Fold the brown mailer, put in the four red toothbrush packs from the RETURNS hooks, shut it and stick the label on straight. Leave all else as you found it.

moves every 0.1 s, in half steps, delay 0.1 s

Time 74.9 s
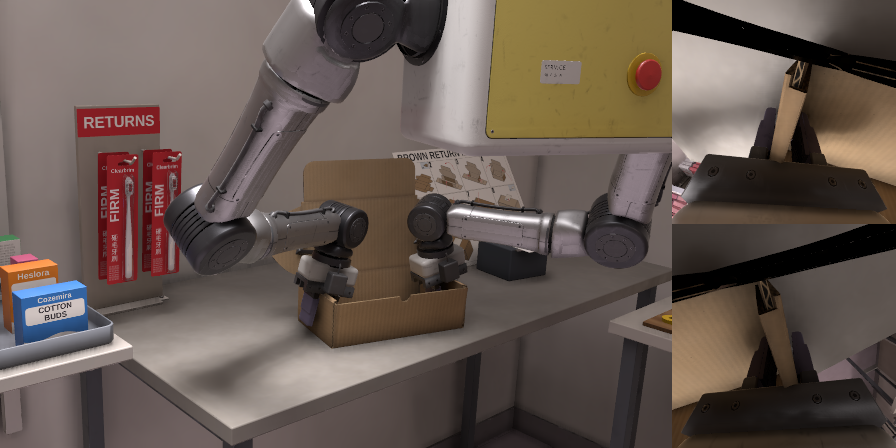C513 R554619590521597512587476542022e617569549 L491619560477597490587525542022e456562498

hold
hold
R508536500500500496496 L492534492498502502496
R510538502500500496509 L492538492498502502509
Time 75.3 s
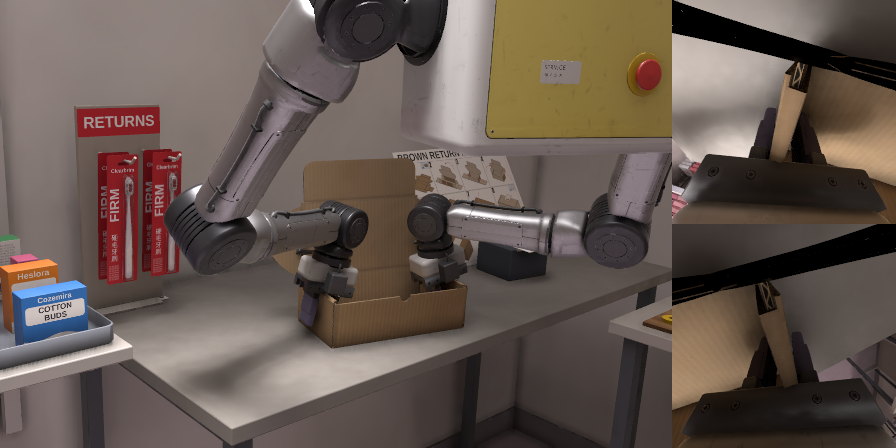C513 R554619590522597512587476542022e617569549 L491619560477597490587525542022e456562498

R510542502 L492540492
R510544502 L492542492
hold
L492542492
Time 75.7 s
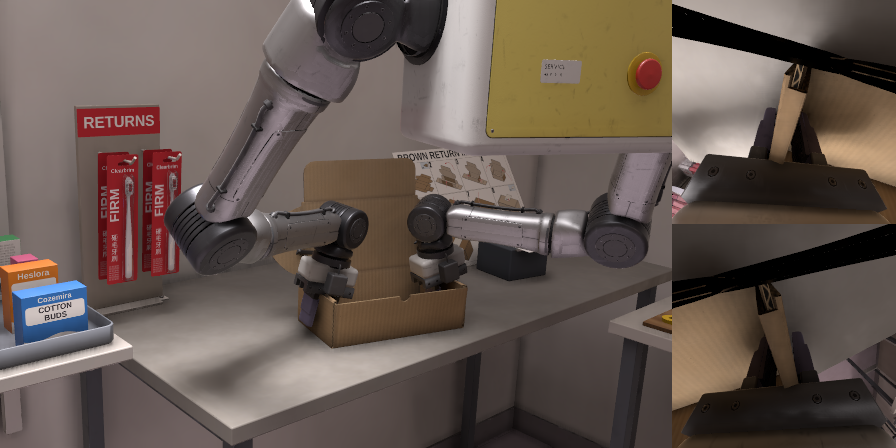C513 R554619590522597512587475542022e617569549 L491619560477597490587525542023e456562498

hold
hold
hold
hold
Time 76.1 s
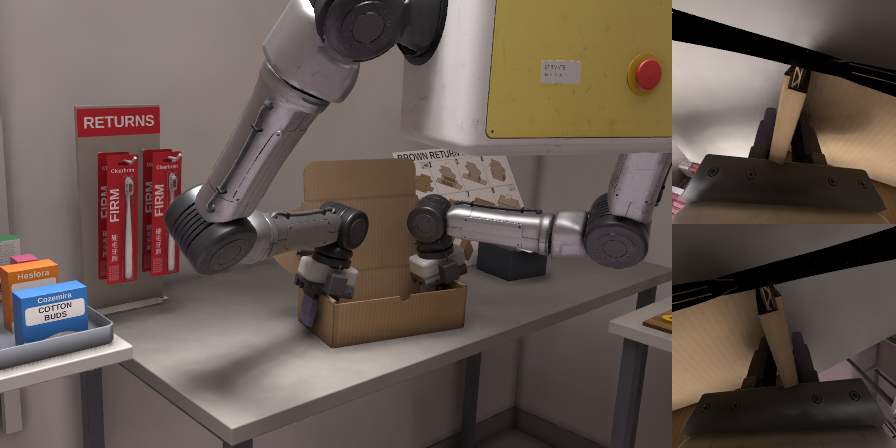C513 R554619590522597512587475542022e617569549 L491619560477597490587525542022e456562498

hold
hold
hold
hold
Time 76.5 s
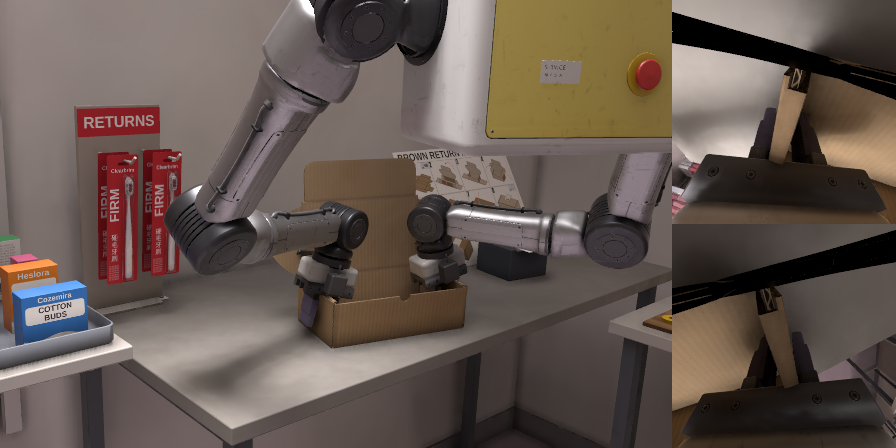C513 R554619590522597512587475542022e617569549 L491619560477597490587525542022e456562498

R508532500498500496510 L494530492498502502510
R508520500498500496514 L494518494498502502513
R506510500 L496508494
R504500498500500498500e504494506 L498498496500502500500
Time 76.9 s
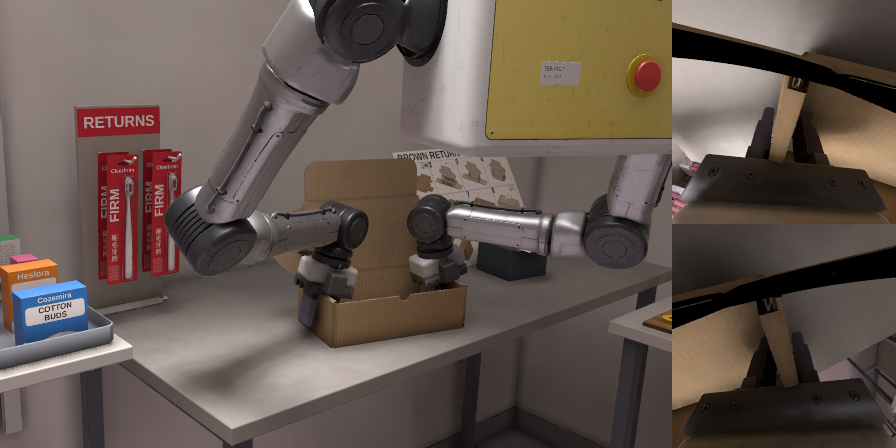C513 R554619590522597511587475542023e617569549 L491619560477597489587526542031e456562498

R500492498496500506500 L502492498504502494500
R496486496492500514500 L504486500508500486500
R494484496491500522500 L506486502509500478500
R494486496489500526500 L504486504513500474500
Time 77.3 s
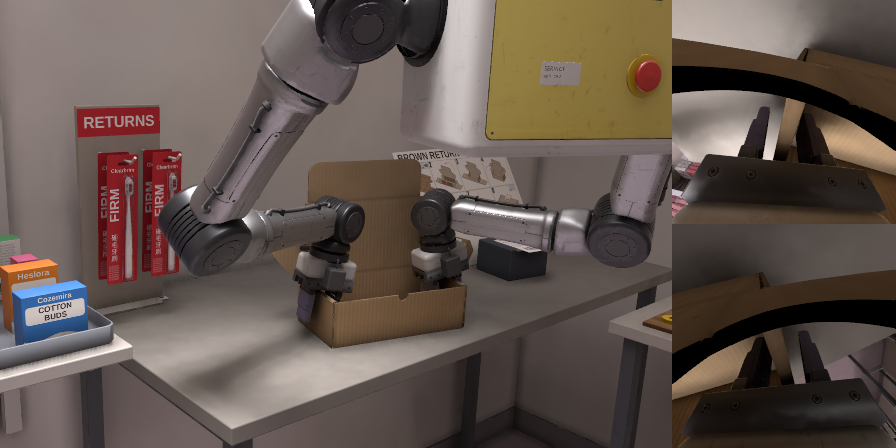C513 R554617589518598509588480543036e619569550 L492617559481598491588521542035e454562496

R496492498489500524500 L506490502511502476500e477492475
R498494498490500518500 L504494500508502482500
R498498500494500510500 L502498502506500490500
hold
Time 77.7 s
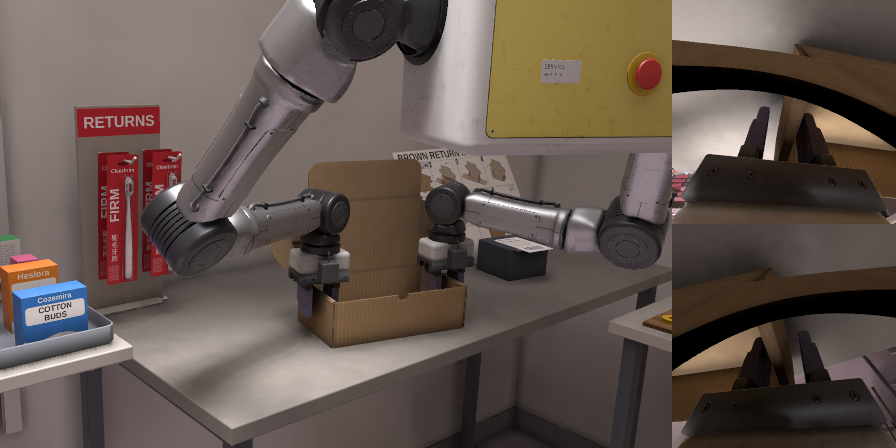C513 R553614589500600500590500543036e623569548 L493614560499600500591501543035e450561492

hold
L500502500
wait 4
R500504500 L500504500
hold
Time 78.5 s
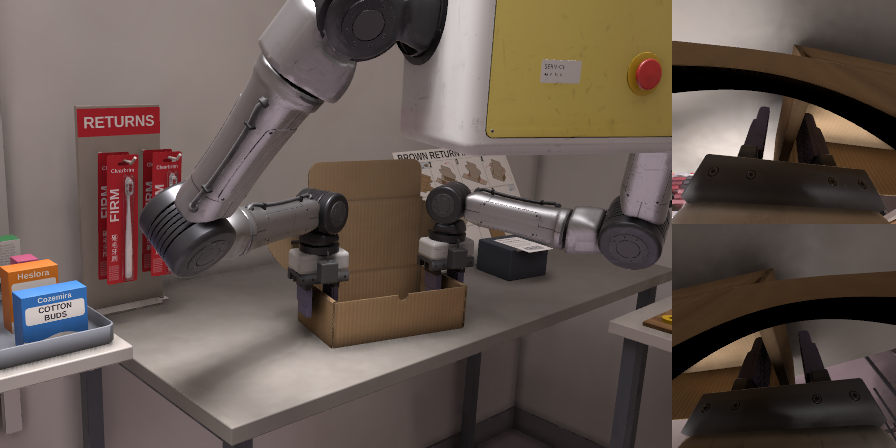C513 R553614589500600500590500543036e624569548 L493614560499600500590500543035e449561491

L502504500
hold
L500502500
R500494500500500500508 L498496500500500500508
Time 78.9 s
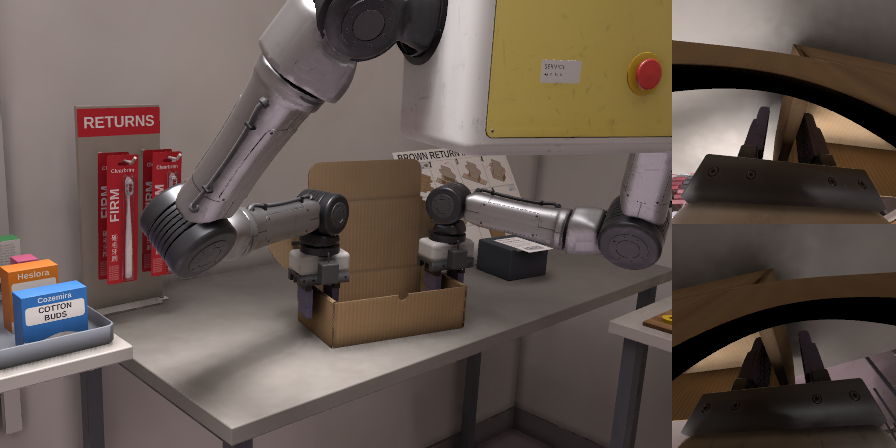C513 R553614589500600500590500543036e624569548 L493614560499600500590500543035e450561491

R500460500 L498462500
R500422500500496500500 L498426498500504500538
R504396504502476504500 L490416490500528500500
R512386506504452508500 L478430481498554500500
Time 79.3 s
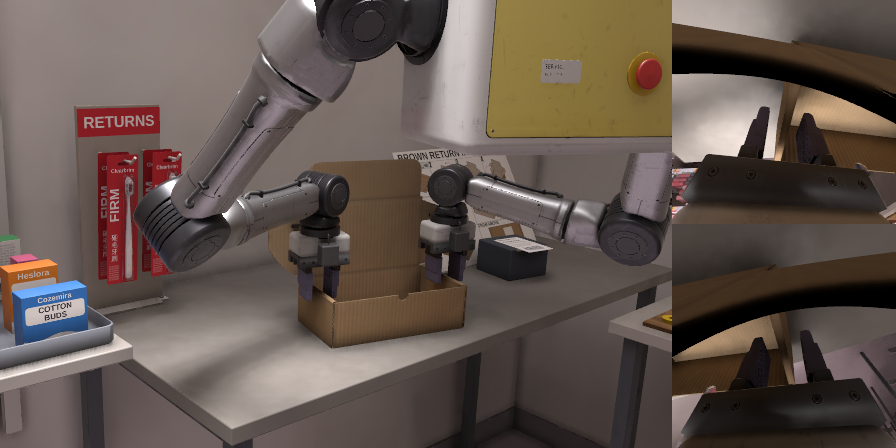C513 R553603589499600500589501546044e624568549 L493604559500600501592500539039e448559491

R518386508506426512500e554444565 L475456473498578500500
R522396509506406514500e566426574 L477476469498594500500
R519412524506398514500 L479488470498600500500
R509428538506396516500 L477490471498602502500
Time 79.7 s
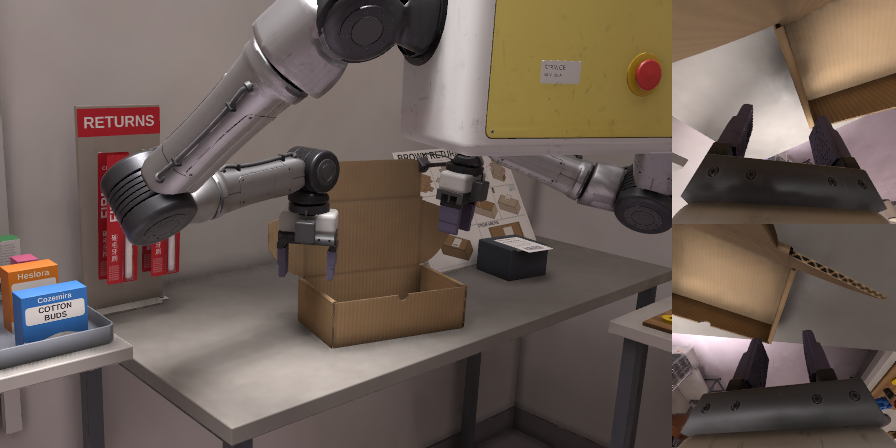C513 R556582590491600502557504582044e634557562 L488595554499600500599501489070e437550491

R493448558506398516500 L467490471498602508500
R484464574506402516500 L457486473498600514500
R482478572506416514500 L437480479497594528500
R485486558504438510500 L418472486499586544500
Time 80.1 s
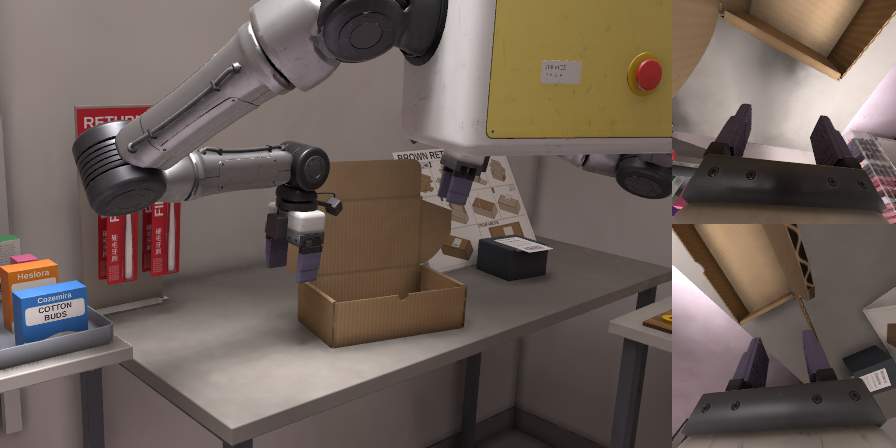C513 R555569604479598494476501597044e638544573 L480592547492600502557506418073e428540488

R491494530502466506500 L400466494505568558500
R496498508502488502500 L386460503510554570500
L386452509514548576500
R502502500 L396440516516548580500
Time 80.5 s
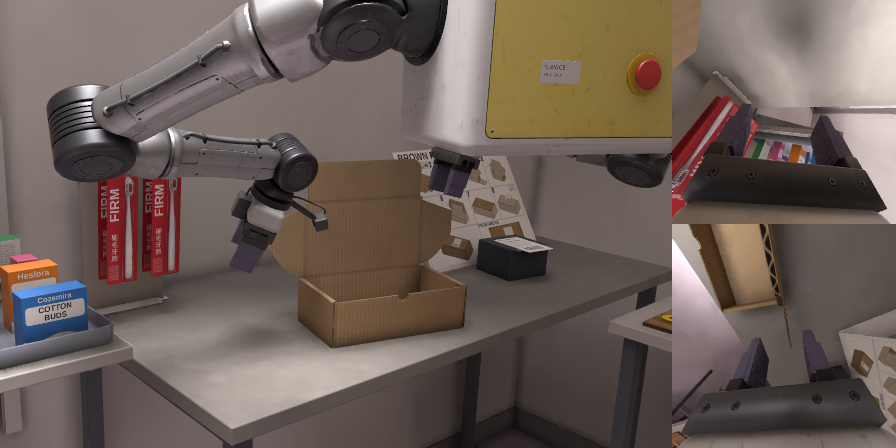C513 R553568609477597491456498590044e635540577 L457584547452586519505524403073e420529486

L419424528518550584500e480456494
L445412535518552586500
L467402543518552586500
L481400544518550584500
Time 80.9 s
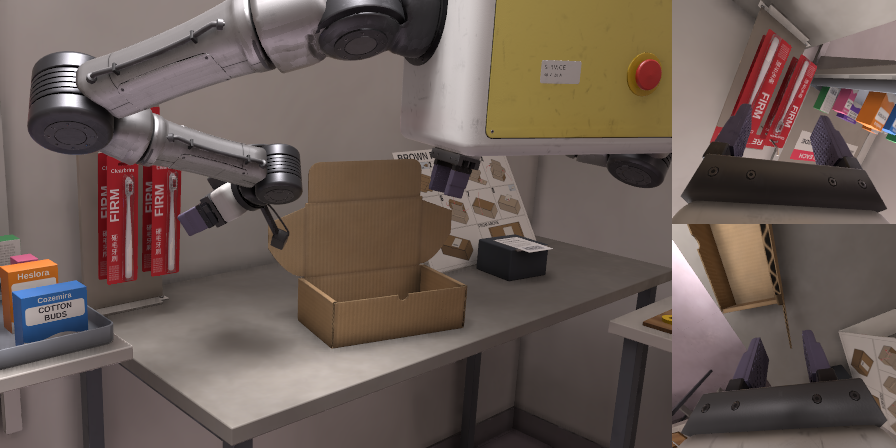C513 R553568610477597491456498590044e635540577 L442567553425541552453522415073e415520483

L491414538516542570500
L495436528513532552500
L498466514507518528500
L500488504502508510500
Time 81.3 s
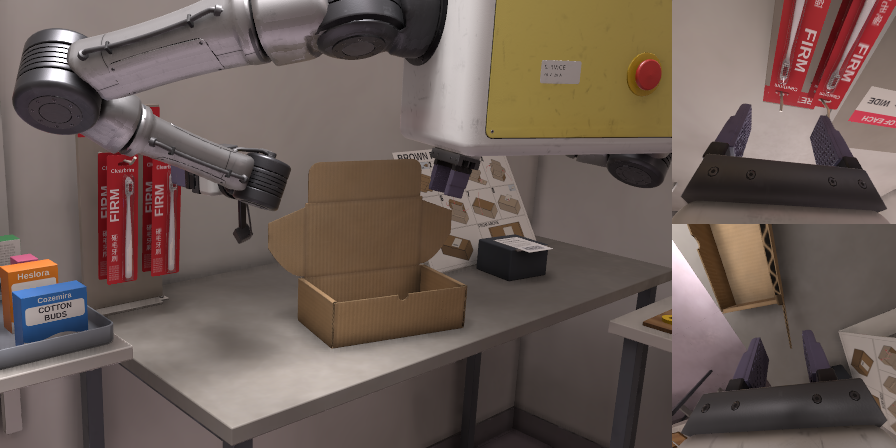C513 R553568610477597491456498590044e635540577 L439550560433501574426501433073e413513482

hold
hold
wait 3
R500498500 L500500502
hold
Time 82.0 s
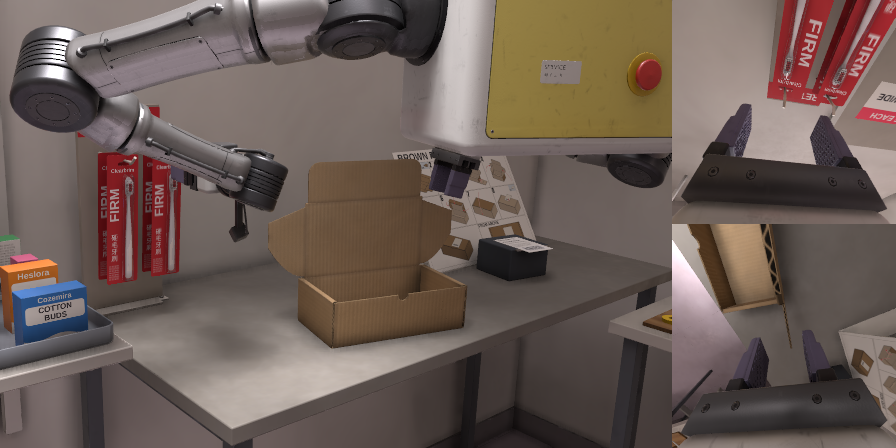C513 R553568609477597491456498590044e635540577 L439550560435500576424500435073e412512481

hold
hold
L486508512500500500497
L473518527
L461526539e502498516
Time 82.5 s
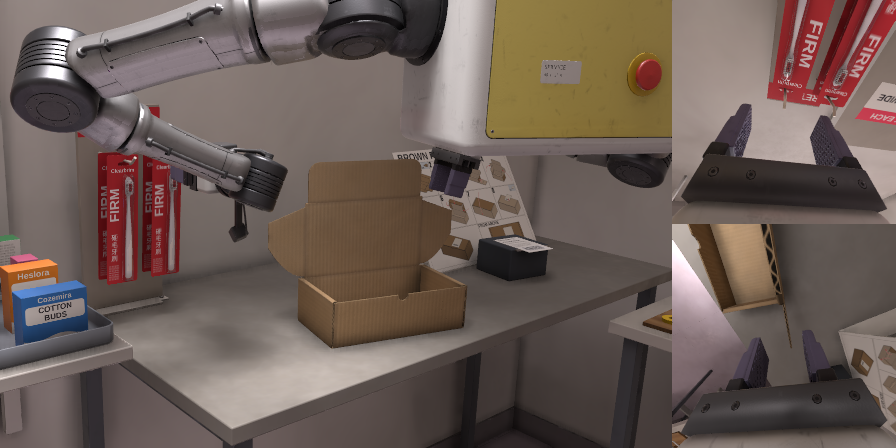C513 R554567609477597491456498590044e635540577 L438550561435500576424500435073e412512481

L455530543
L453528547500500500497
L451524549
L451516553500500500497
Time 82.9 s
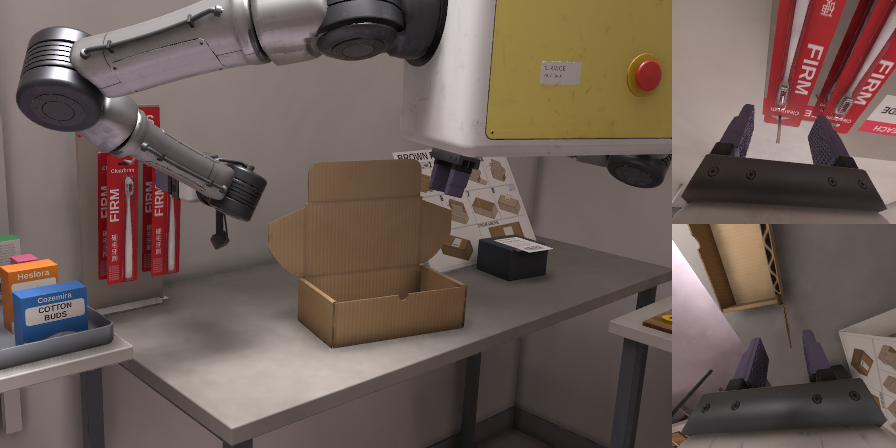C513 R553567609477597491456498590044e635540577 L429556570434499575425500434067e413513485

L453506553
L461500545
L471500533e504492520
L486500516e502492512
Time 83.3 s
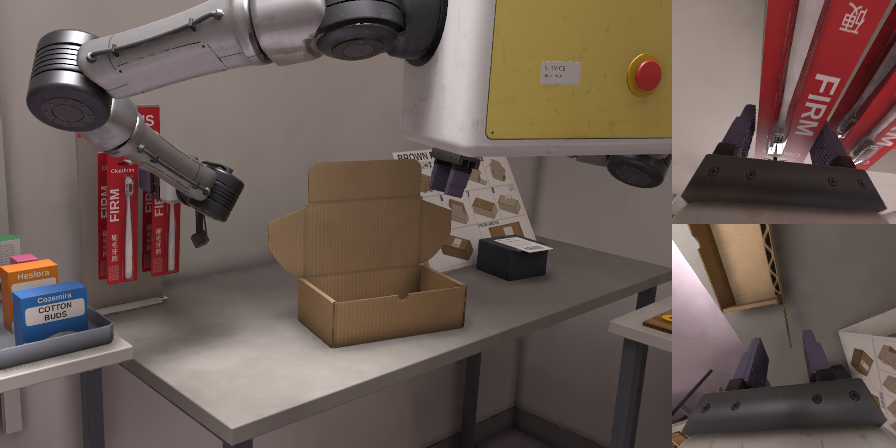C513 R553567610477597491456498590044e635540577 L419558581434499575425500434064e414513489

L496500506
hold
L500500498500500500497
hold
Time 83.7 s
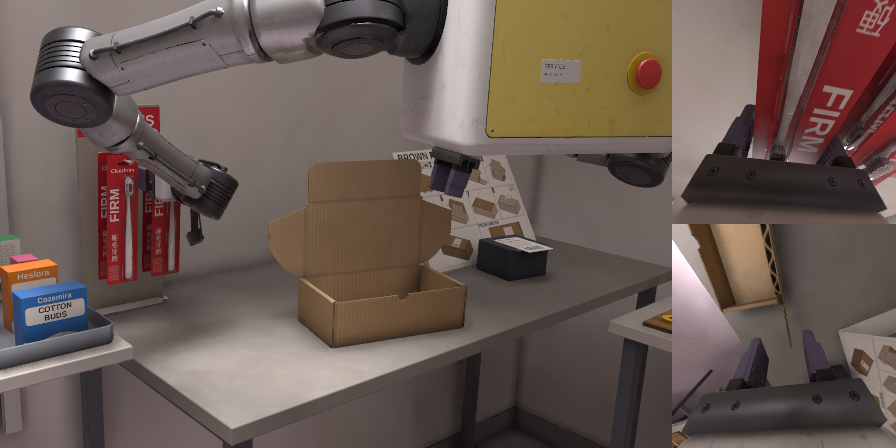C513 R553567610477597491456498590044e635540577 L417558584434499575425500434064e415512490

hold
L500500500500500500497
hold
L500500500500500500497
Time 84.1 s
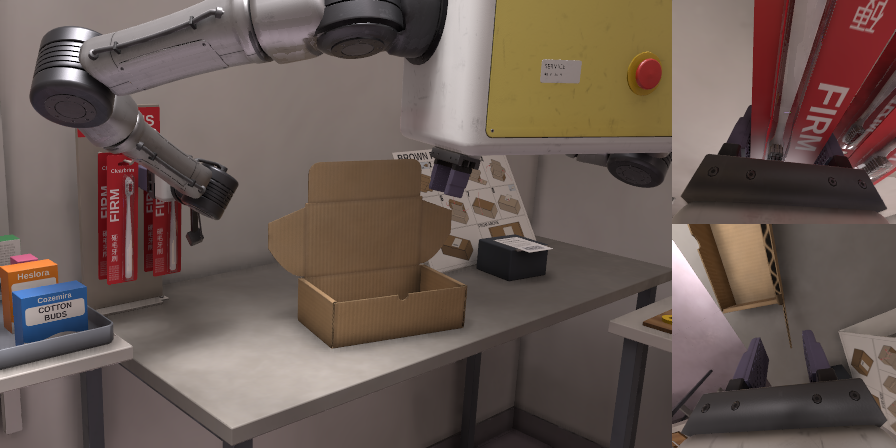C513 R553567609477597491456498590044e635540577 L417558583434499575425500434058e415512490

hold
L500500500500500500497
hold
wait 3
L502498498
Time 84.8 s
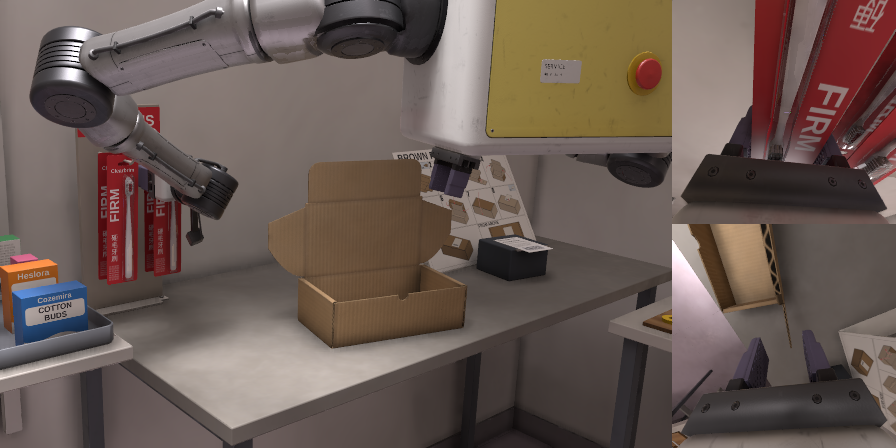C513 R553567609477597491456498590044e635540577 L417558583434499575425500434055e415512490

L506496494
L514496484498500498500
L523498473494500494500
L529502465478498481500
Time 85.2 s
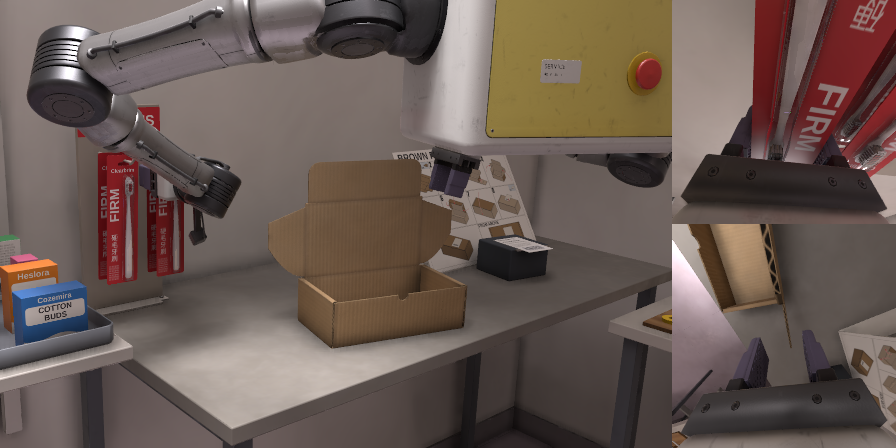C513 R553567610477597491456498590044e635540577 L419558581434501575425500434055e414512489

L533502461465500471500
L533498463473500479500
L529498467490500490500
L527492471498500496500
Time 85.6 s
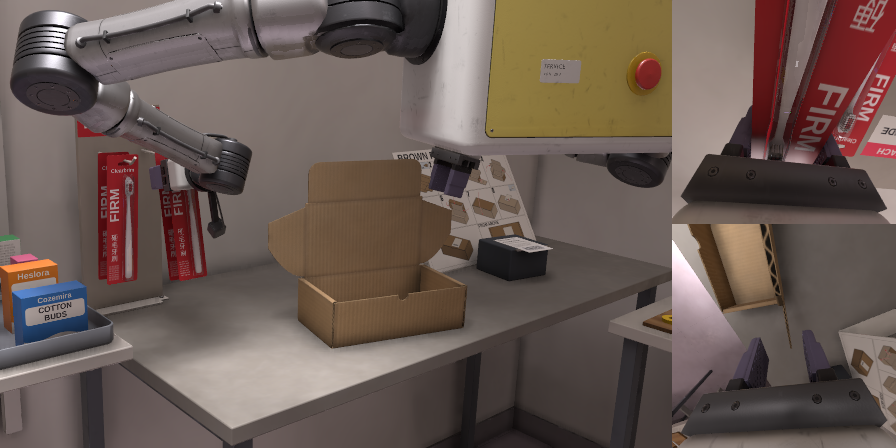C513 R553568609477597491456498590044e635540577 L426558573436524573425499434055e412508483

L525484471498500498500
L529480465492500494500
L537486459486498486500e494482488
L557528457467494467500
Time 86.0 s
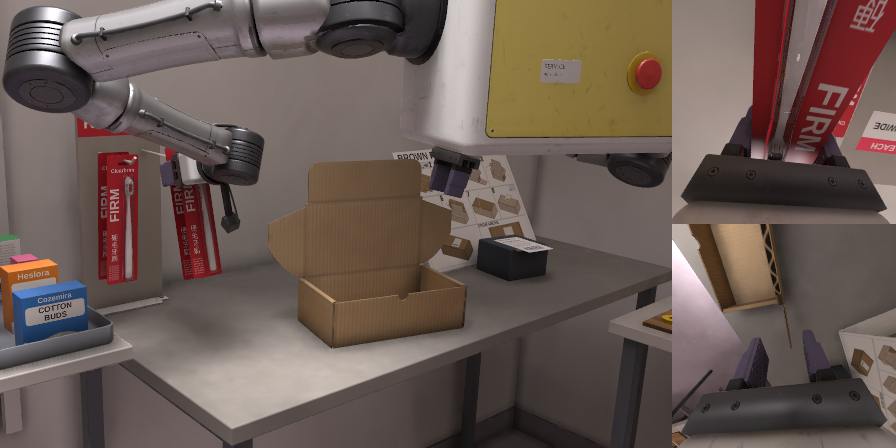C513 R553567609477597491456498590044e635540577 L433555566437531572425500434055e411507480

L575576458451490447500
L587598456442488437500
L593596456442482435500
L599584466452468435500
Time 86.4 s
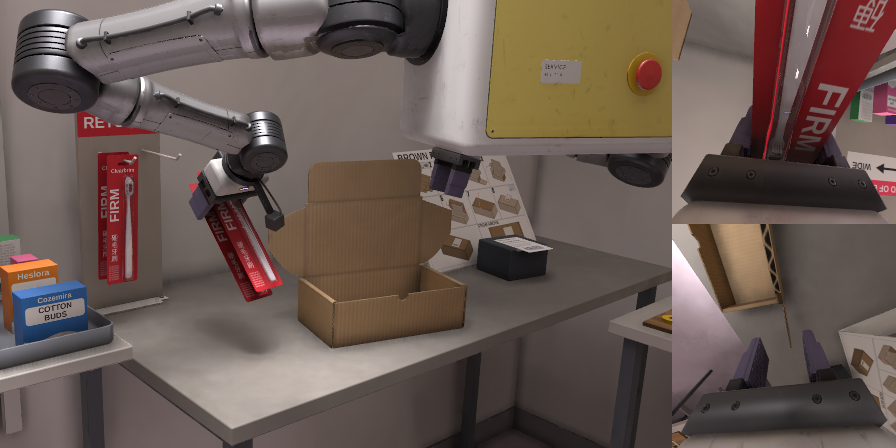C513 R554567610477597491456498590044e635540577 L449570556453574548431503428055e412507483

L608570483463452439500e532540569
L610552503477434451500e544548579
L610536519487422460500e552556577
L611528529493418466500
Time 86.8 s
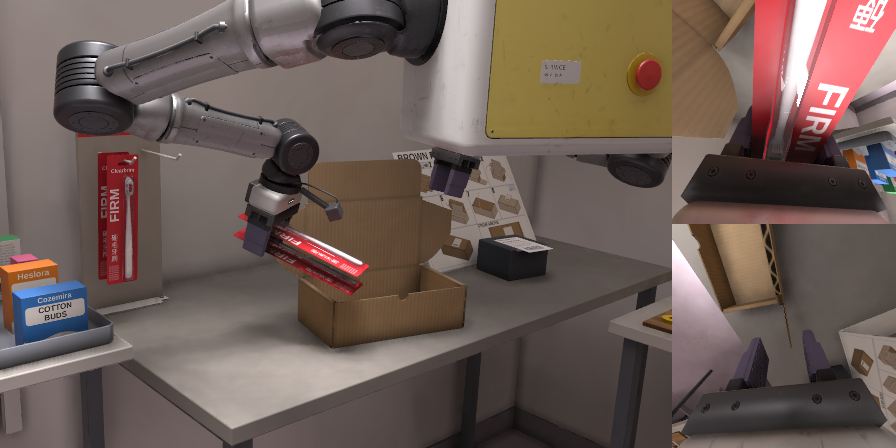C513 R553567609477597491456498590044e635540577 L469582553475595518460507409055e418516497

L611528537493420472500
L611530547495430476500
L607530553497442478500
L587524546498456484500
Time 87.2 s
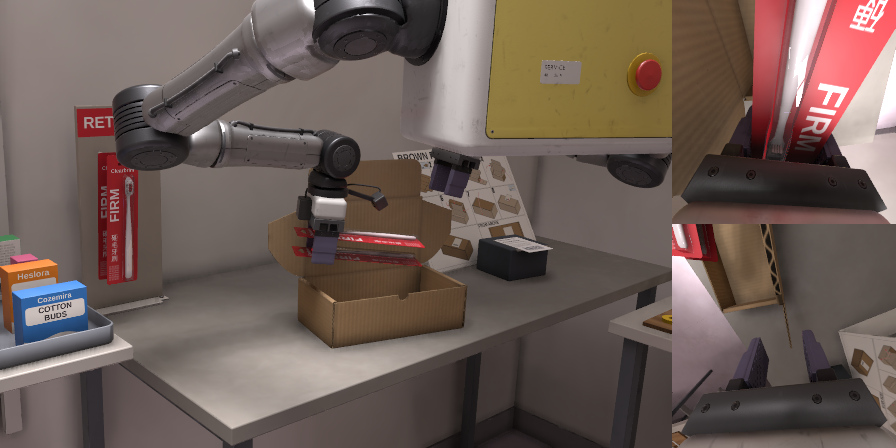C513 R553567610477597491456498590044e635540577 L496590563493600502524504403055e433530512

L563518535498468490500
L532510519500484494500
hold
L498500500
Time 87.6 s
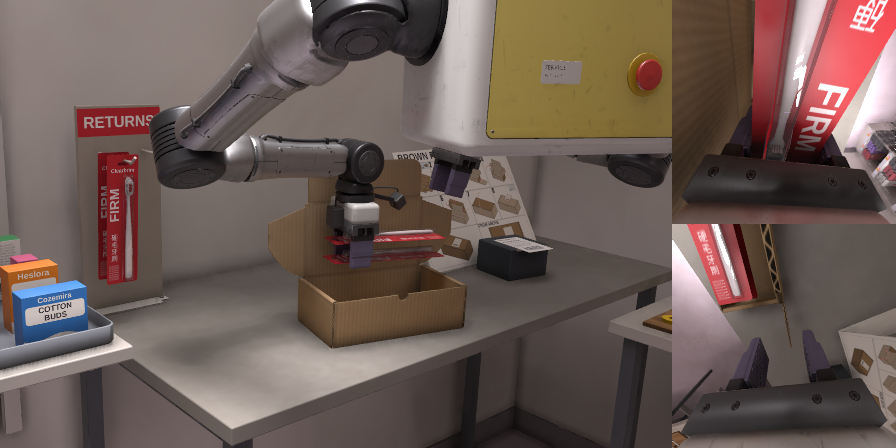C513 R554567610477597491456498590044e635540577 L508593569500600500543500410055e444537519

hold
hold
L500524504504500502500
L498548508508500504500
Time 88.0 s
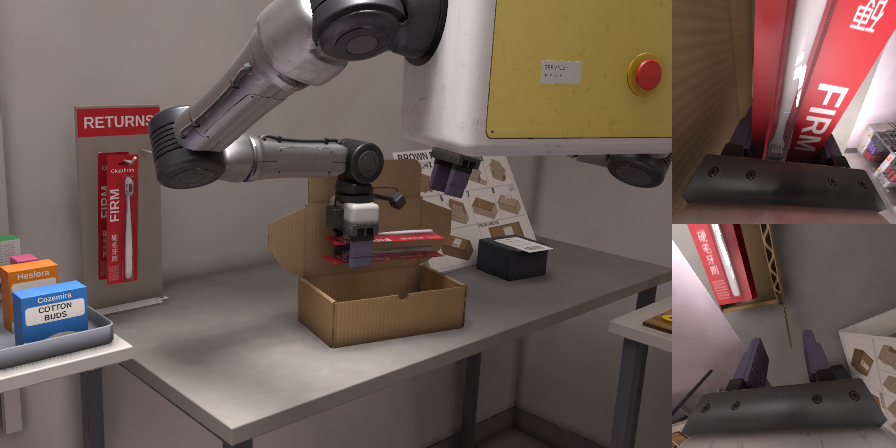C513 R554567610477597491456498590044e635540577 L507593569499600501542501409055e444537519

L498568508510498504500
L496578510512498504500
L494584510510500504500
L496582510506500504500e524524497
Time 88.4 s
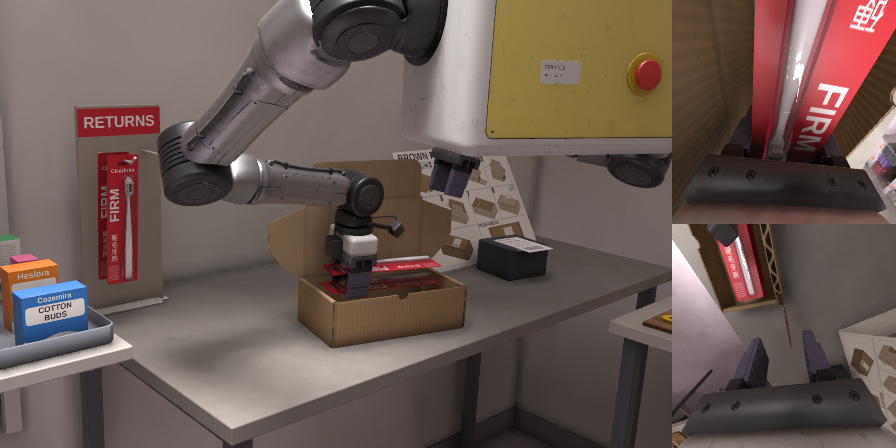C513 R553568609477597491456498590044e635540577 L507609571496600508543509410055e447542517

L498568508
L498550506502500500507
L498526502
L498508500
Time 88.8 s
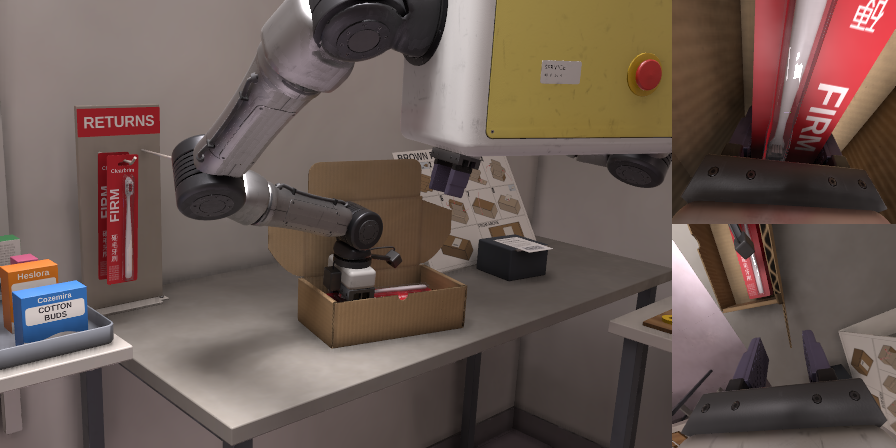C513 R554567610477597491456498590044e635540577 L506622573495599510543511410055e452547517

hold
hold
hold
L502452494
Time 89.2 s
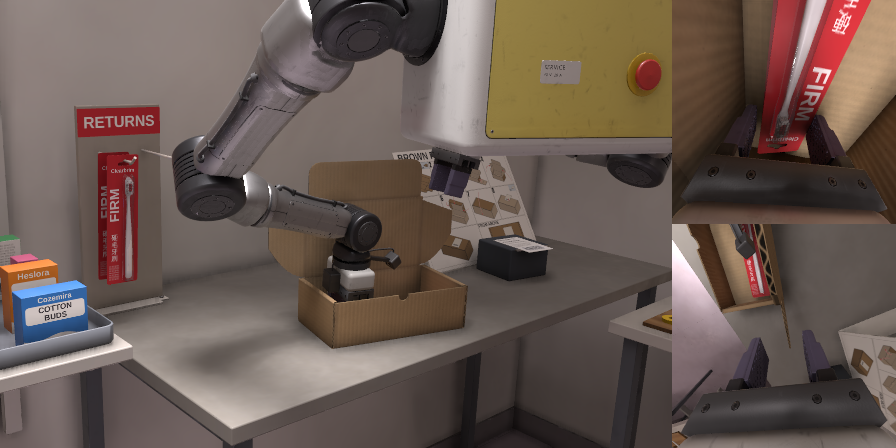C513 R553567610477597491456498590044e635540577 L506622573495599510543511410062e452548516

L502404488
L491384478
L481394464498500500512
L455418453496500498500
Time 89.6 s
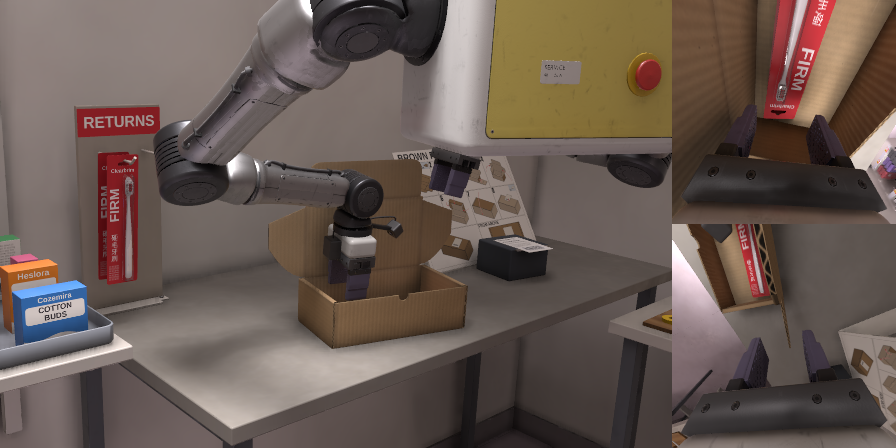C513 R553567610477597491456498590044e635540577 L505604570495599510543511410062e446542516

L425442448494500498500e423452450
L403460448492500496500
L395472450492500496500
L395476450492502500500
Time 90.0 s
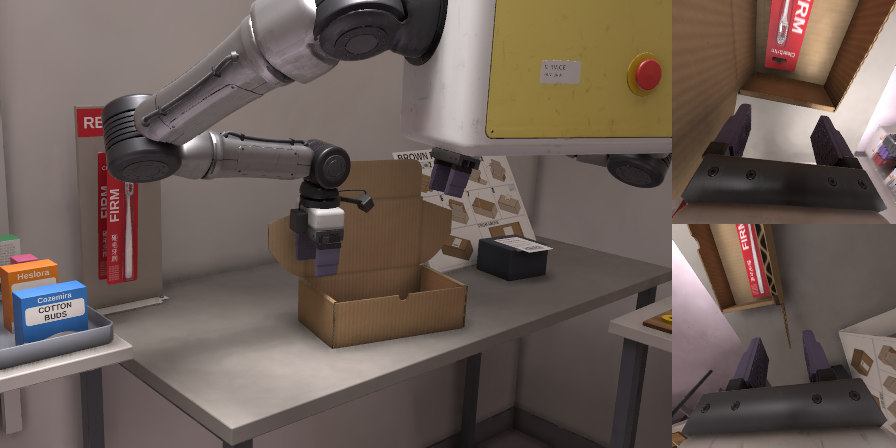C513 R553567610477597491456498590044e635540577 L489592559497600506543507410074e431533506

L393478451494504506500
L389478457498514520500
L387476459503524538500
L385474463509534558500
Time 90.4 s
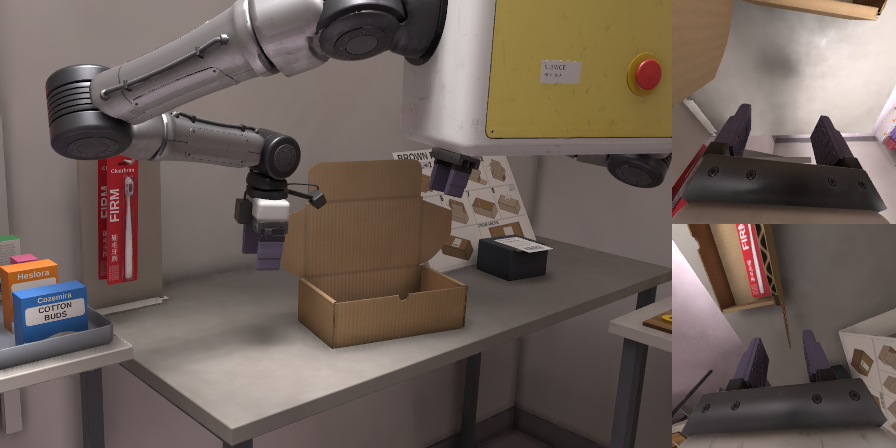C513 R553567609477597491456498590044e635540577 L465587549488599504535508407074e418523490

L383472465514542572500
L383464471516548578500
L387452479516550582500
L406434492518552588500e485468452
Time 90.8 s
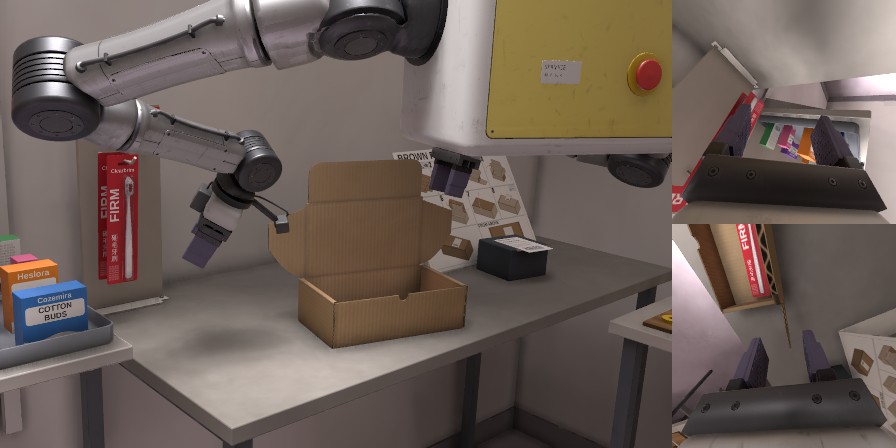C513 R554567609477597491456498590044e635540577 L443582542449584521501525403074e413515478

L426416508520554590500
L445400523520554588500
L457396529518552586500
L471410525516544574500
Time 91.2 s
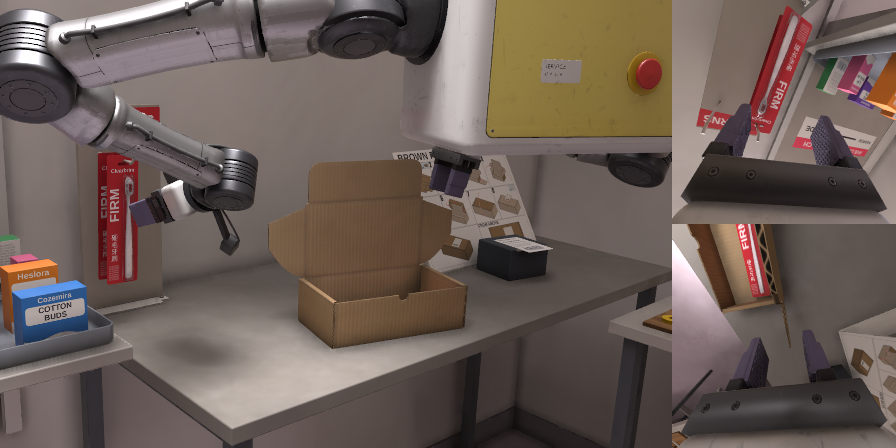C513 R554567609477597491456498590044e635540577 L425561544425529560443517420074e410508467

L480434518513534556500
L490464512507518530500
L498488504502506510500
hold
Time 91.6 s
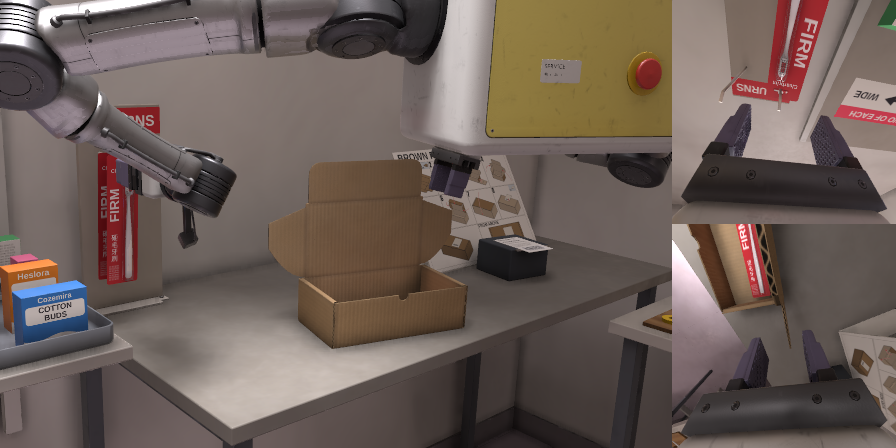C513 R553568609477597491456498590044e635540577 L421550547434500575425500434074e409504460

hold
hold
L488510514500500500497
L477520529
